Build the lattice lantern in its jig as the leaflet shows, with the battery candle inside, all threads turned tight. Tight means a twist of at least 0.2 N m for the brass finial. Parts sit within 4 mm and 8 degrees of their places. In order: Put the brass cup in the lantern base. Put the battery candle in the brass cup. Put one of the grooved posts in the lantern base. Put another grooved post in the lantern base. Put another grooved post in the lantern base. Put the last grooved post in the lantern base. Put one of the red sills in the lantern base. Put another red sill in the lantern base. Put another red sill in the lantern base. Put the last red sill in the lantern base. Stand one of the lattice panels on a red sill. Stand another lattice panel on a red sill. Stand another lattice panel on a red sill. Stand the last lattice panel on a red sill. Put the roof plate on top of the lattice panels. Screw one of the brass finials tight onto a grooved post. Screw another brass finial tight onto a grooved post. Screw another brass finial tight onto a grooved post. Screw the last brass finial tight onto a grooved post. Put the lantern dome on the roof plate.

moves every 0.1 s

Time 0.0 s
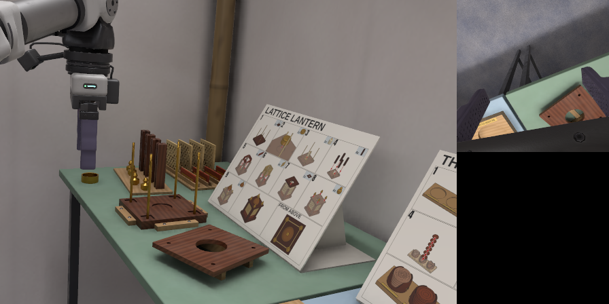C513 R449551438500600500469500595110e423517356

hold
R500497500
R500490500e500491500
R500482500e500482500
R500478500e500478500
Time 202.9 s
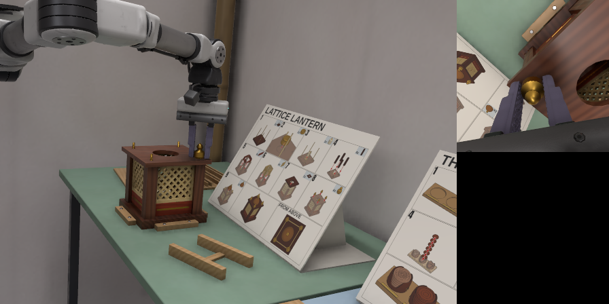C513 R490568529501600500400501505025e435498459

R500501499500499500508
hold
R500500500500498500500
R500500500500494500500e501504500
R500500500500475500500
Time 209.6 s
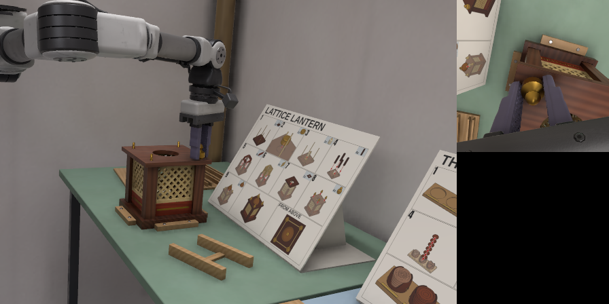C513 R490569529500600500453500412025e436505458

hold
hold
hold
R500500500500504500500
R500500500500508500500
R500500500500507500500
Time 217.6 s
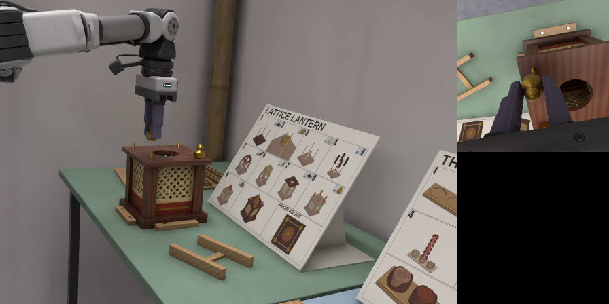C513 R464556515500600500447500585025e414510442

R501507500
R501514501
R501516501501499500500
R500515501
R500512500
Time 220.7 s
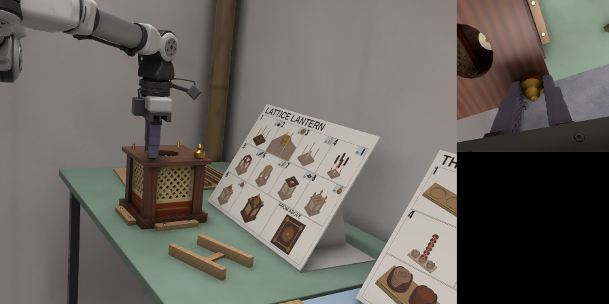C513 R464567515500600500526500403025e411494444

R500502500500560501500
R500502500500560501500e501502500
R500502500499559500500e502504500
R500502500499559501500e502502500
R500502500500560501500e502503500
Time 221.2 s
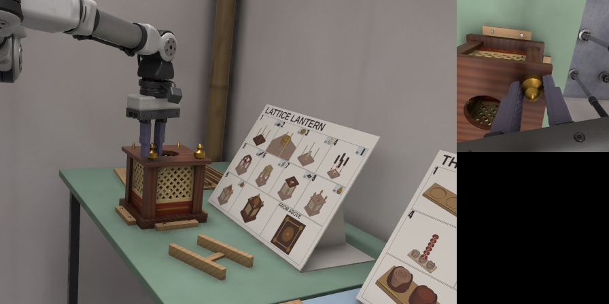C513 R464567515500600500426500433025e411494444

R500502500500560501500
R500502500500555501500e500489504
R500502500500535501500
hold
R500502500500503500500
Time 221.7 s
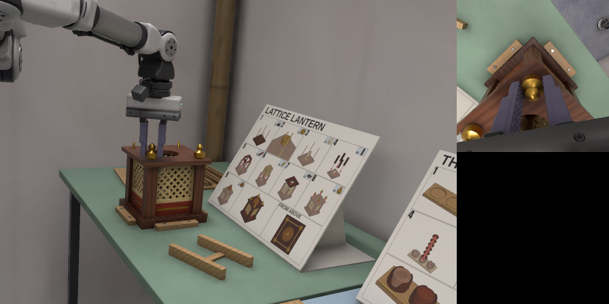C513 R464567516500600501400500502025e411491445

hold
hold
R500500500
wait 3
R500501500500499500510
R500502500500499500508
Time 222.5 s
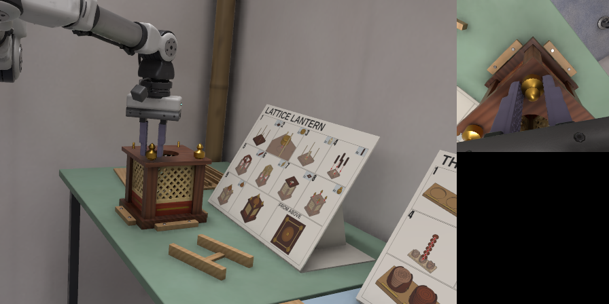C513 R464567516500600501400500502025e410491445

R500502500500499500500
R500502500500495500500
R500502500500475500500
R500500500500454500500
R500500499500444500500
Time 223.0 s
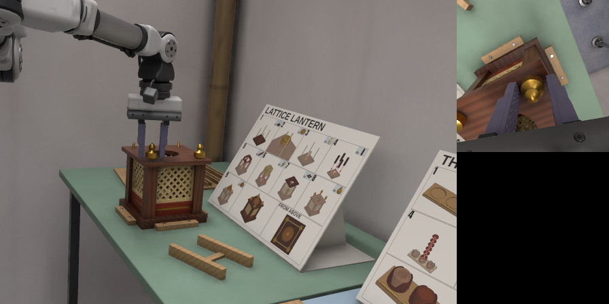C513 R464567516500600501406500466033e411494444

R500500499500442500500
R500500500500442499500e502518496
R500500500500442499500
R500501500500442500500
R500501500500442500500
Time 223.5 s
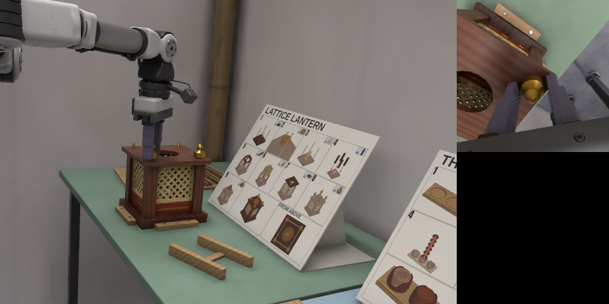C513 R464567515500600500487500401033e412503442

R500500500500442500500
R500500500500442500500
R500500500500442500500
R500500500501442500500e501515498
R500501500501442500500
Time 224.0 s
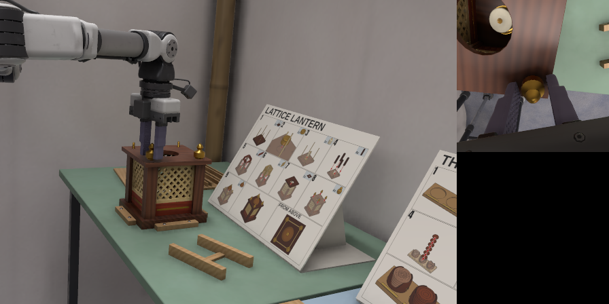C513 R464567515500600500582501442033e413510441

R501501500500442499500
R500500500500442499500
R500500501500442500500
R500500500500442500500
R500500500500442500500
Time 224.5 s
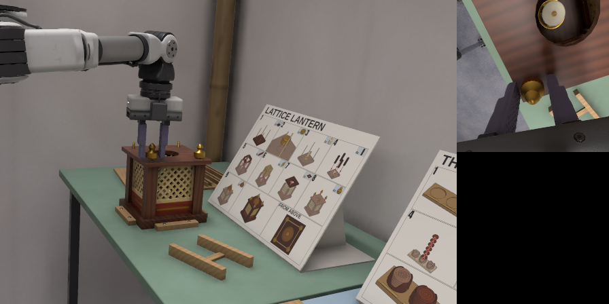C513 R464567515500600500589500546033e414515441

R500501500500442500500
R500501500500442500500e502512500
R500500500500442500500
R500500500500442500500
R500500500500442500500
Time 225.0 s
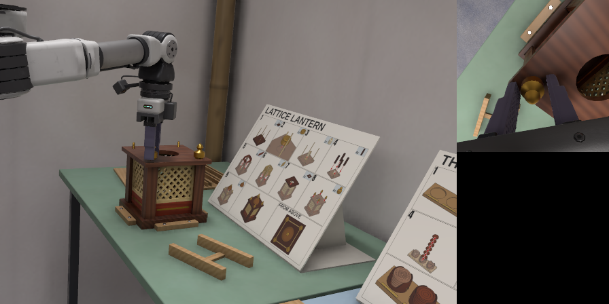C513 R464568515500600500500500600033e415520441

R500500500500446500500
R500500500500466500500
R500500500500488500500
hold
hold
R500500500500500500487
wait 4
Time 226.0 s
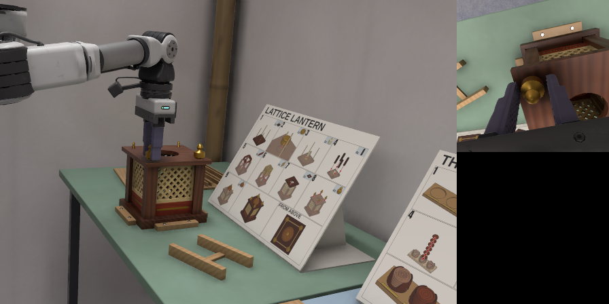C513 R464568515500600500450500587033e415522441

hold
hold
hold
hold
R500500500500500500494
R500500500500513500500
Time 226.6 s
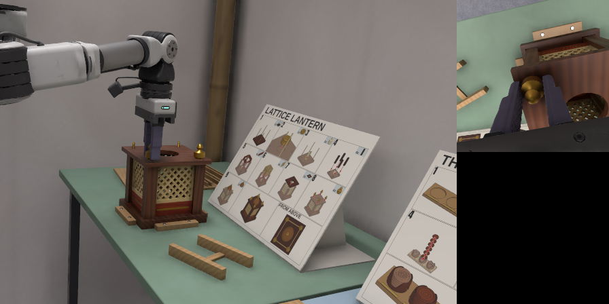C513 R464568515500600500452500588025e415522441

R500501500500536500500
R500501500500553500500
R500501500500558500500e499495500
R500501500500558500500
R500501500500558500500
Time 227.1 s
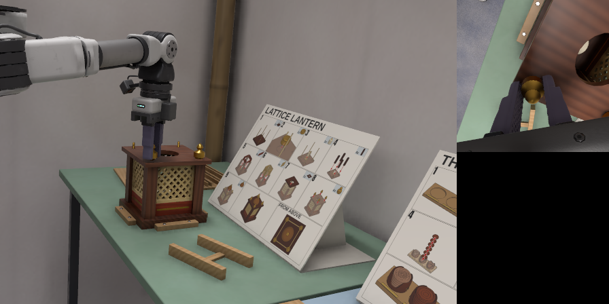C513 R464568515500600500547500588025e414519441

R500501500500558500500
R500501500500558500500
R500501501500558501500e500494500
R500501501500558501500
R500501501500558500500
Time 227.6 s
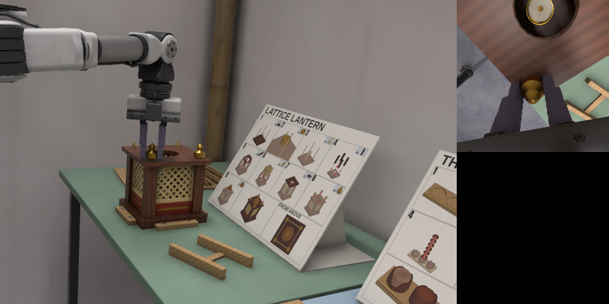C513 R464568515500600500600500499025e414514441

R500501501500558500500
R500501500500558501500
R500501500500559501500
R500501501500559500500
R500501501500558500500
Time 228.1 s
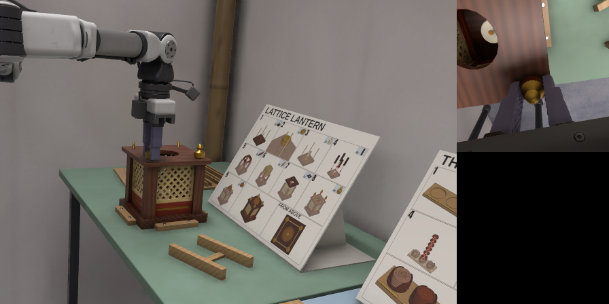C513 R464568515500600500545500411025e413508442

R501501500500558501500e500490502
R501501500500558501500
R501501500500558500500
R501501500500558500500
R500501500500558500500
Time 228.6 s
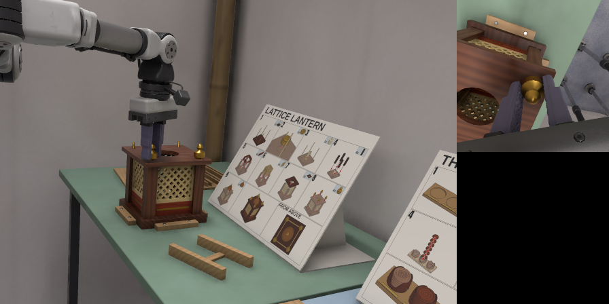C513 R464568515500600500442501419025e412501443

R500501500500559500500e499489503
R500501500500559501500
R500501500500558501500
R500501500500545501500
R500501499500522501500
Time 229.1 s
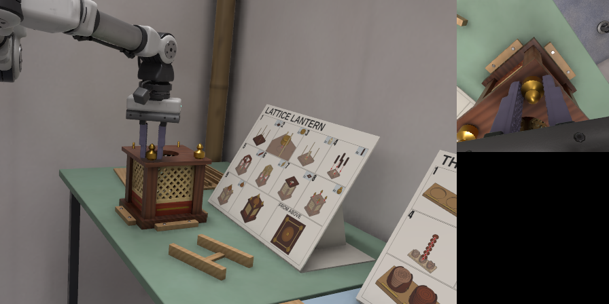C513 R464568515500600501400500500025e411493445

hold
hold
R500500500500500500500
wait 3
R500500500500499500510
R500501499499498500508
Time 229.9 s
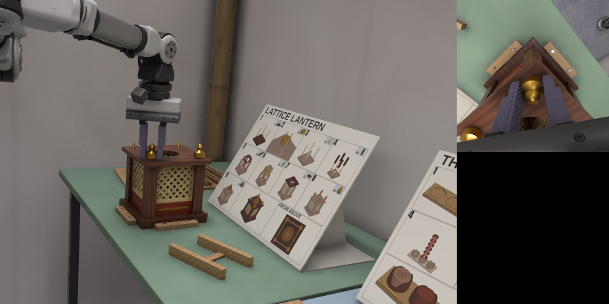C513 R464568515500600501400500501025e411493445

hold
R500501499500495500500
R500501500500475500500
R500500500500454500500
R500500500500444500500
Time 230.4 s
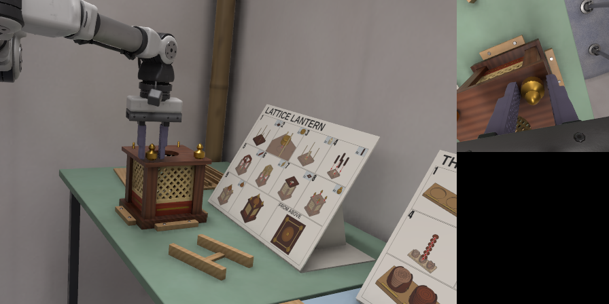C513 R464568515500600500410500455033e411496444

R500500500500442500500
R500500500500442500500e503518496
R500500500500442500500
R500500500500442499500
R500500500500442499500
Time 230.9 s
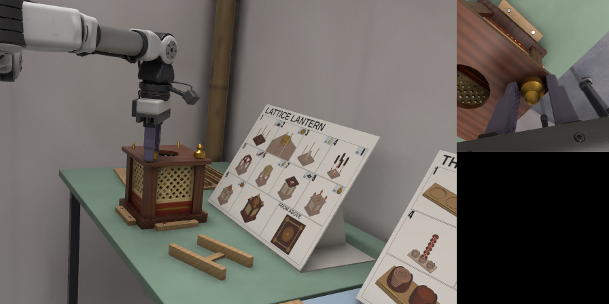C513 R464568515500600500498500400033e412504442

R500500500500442500500
R500500500500442500500
R501500500500442500500e502515498
R500500500500442500500
R500500501500442500500
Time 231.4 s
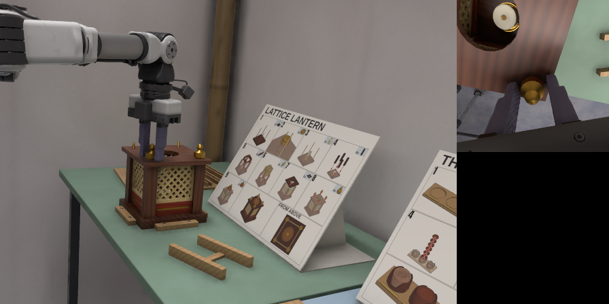C513 R464568515500600500588500452033e413511441

R500500500500442500500
R500500500501442500500
R500500500501442500500
R500500500500442500500
R500501500500442500500
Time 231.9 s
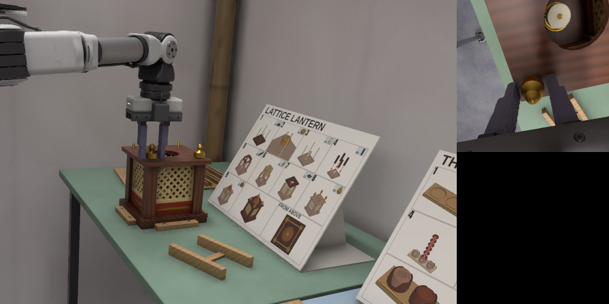C513 R464568515500600500583500556033e414516441

R500501500500442500500e502513500
R500500500500442499500
R500500500500442499500
R500500500500442500500
R500500500500442500500
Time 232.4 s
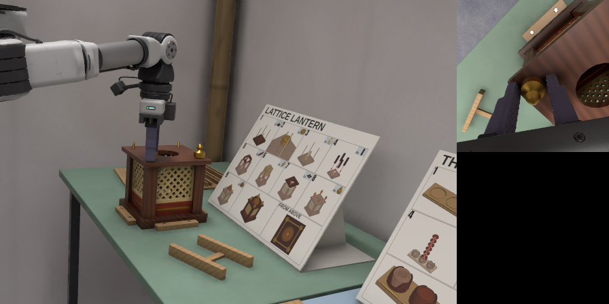C513 R464568515500600500489500599033e414521441

R500500500500446500500
R500500500500466500500
R500500500500487500500
hold
hold
R500500500500501500487
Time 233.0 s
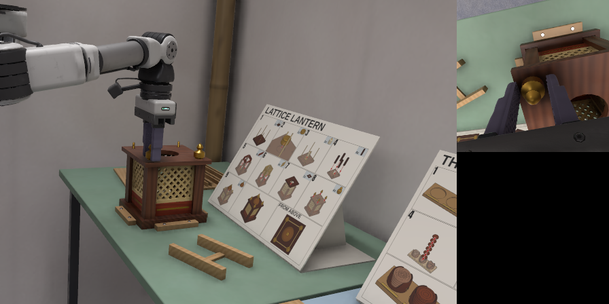C513 R464568515500600500449500586033e415522441

hold
hold
hold
R500500500500504500500
R500500500500524500500
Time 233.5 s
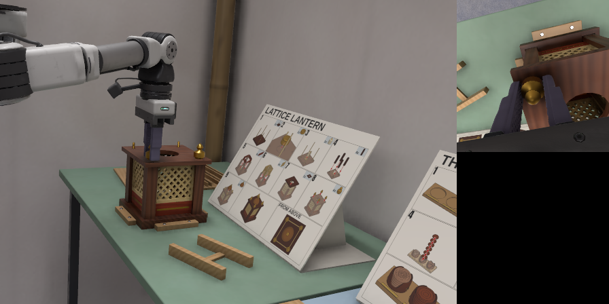C513 R464568515500600500456500590025e415522441

R500500500500546500494
R500500500500556500500
R500500500500558501500e500496500
R500500500500559501500
R500500500500559501500
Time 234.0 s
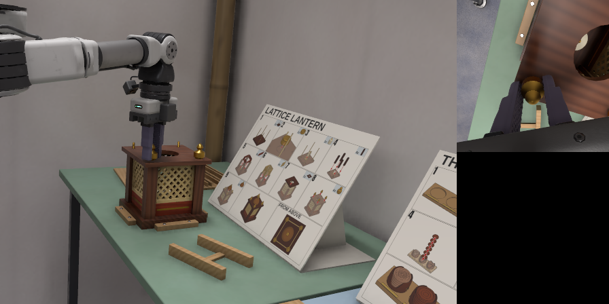C513 R464568515500600501556500583025e414519441

R500500500500558500500
R500500500499558500500
R500500500499558501500
R500500500500558501500
R500500500500559500500
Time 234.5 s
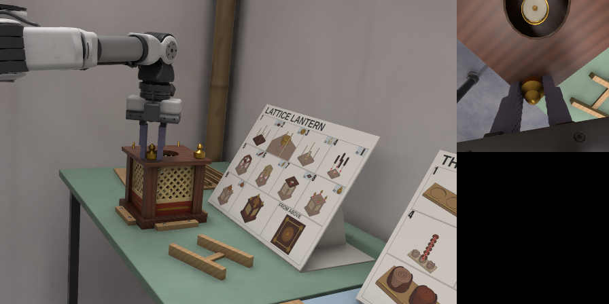C513 R464568515500600500599500489025e413514441

R500500500500559500500
R500500500500558500500
R500500500500558501500e500493501
R500500500500559501500
R500500500500559501500
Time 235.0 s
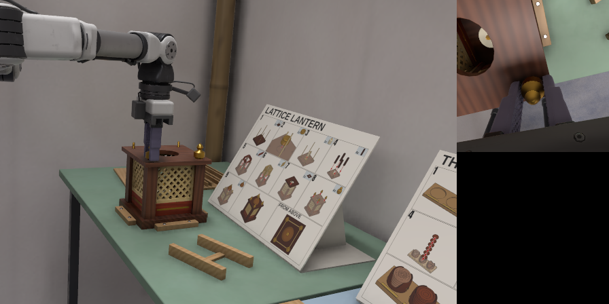C513 R464568515500600500535500406025e413508441

R500500500500558501500
R500500500500558500500
R500500500500559500500
R500500500500559501500
R500500500500558501500
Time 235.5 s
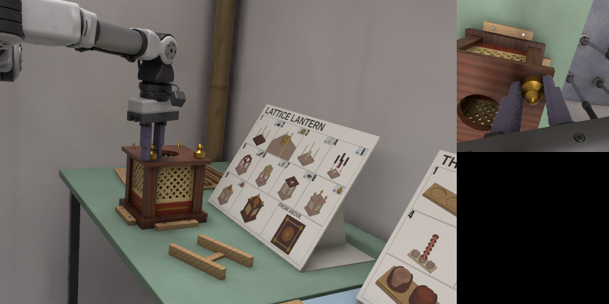C513 R464568515500600501432501426025e412501443

R500500500500555501500e499488503
R500500500499542500500
R500500500499528501500
R500500500500521501500
R500500500500519500500
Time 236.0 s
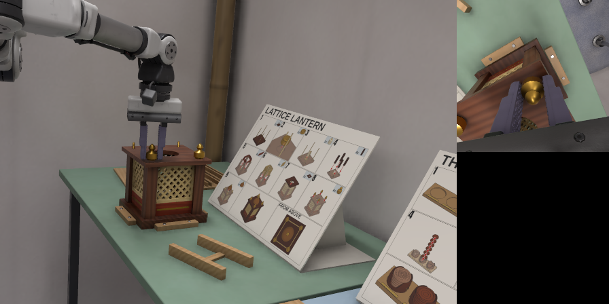C513 R464568515500600500402500482025e411495444

R500500500500519500500
R500500500500518500500
R500500500500511500500
hold
hold
R500500500500499500510
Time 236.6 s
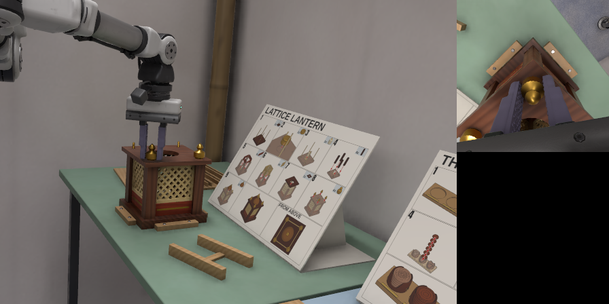C513 R464568515500600500400500502025e411493445

R500500500500499500508
R500500500500499500500
R500500500500495500500
R500500500500475500500
R500500500500453500500e502516496
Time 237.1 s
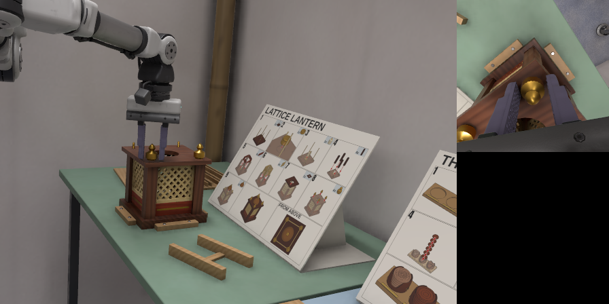C513 R464568515500600500401500485033e411494444

R500500500500444500500
R500500500500442500500
R500500500500442500500
R500500500500442499500
R500500500500442499500
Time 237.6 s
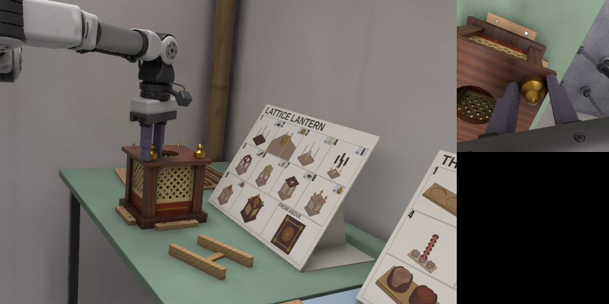C513 R464568515500600500466500406033e412502442

R500501500500442500500e502517497
R500500500500442500500
R500500500500441500500
R500500500500441500500
R500500500500442500500
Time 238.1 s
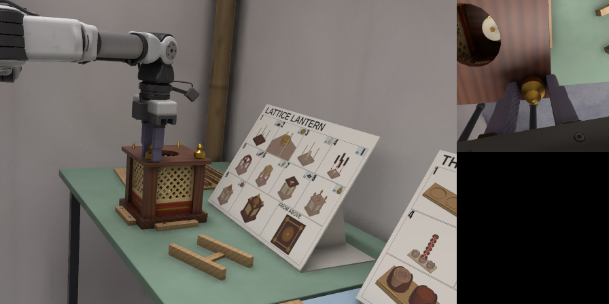C513 R464568515500600500568500427033e413510441

R500500500501442500500
R500500500500442500500
R501500500500442500500
R500500500500442500500e502512500
R500500500500442500500
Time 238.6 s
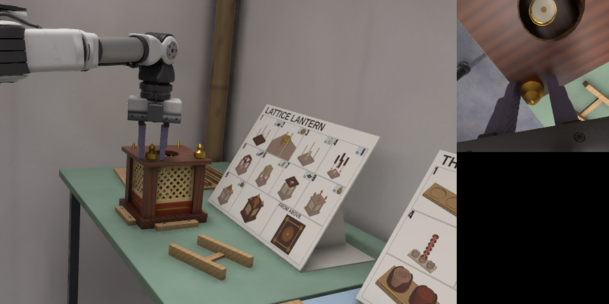C513 R464568515500600500596500527033e414515441

R500500500500442500500
R500500500500442500500
R500500500501442500500
R500500500501442500500
R500500500500442500500
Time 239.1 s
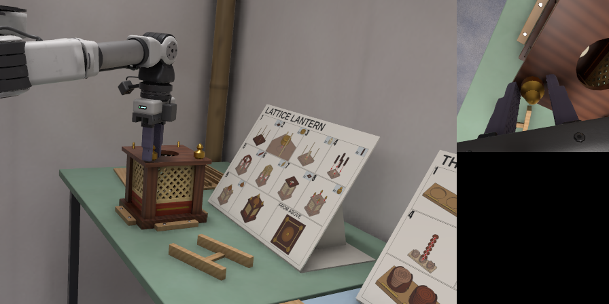C513 R464568515500600501521499598033e414520441

R500500500500442499500
R500501500500446499500
R500501500500466500500
R500500500500487500500
hold
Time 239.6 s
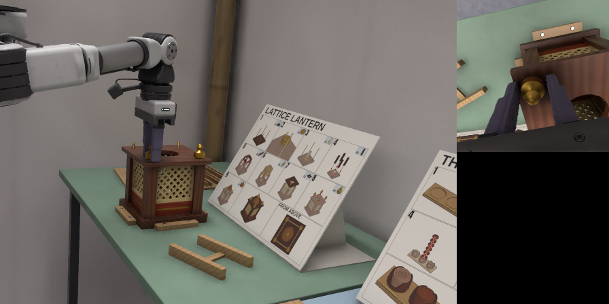C513 R464568515500600501449500586033e415523441

hold
R500500500500501500487
hold
hold
hold
hold
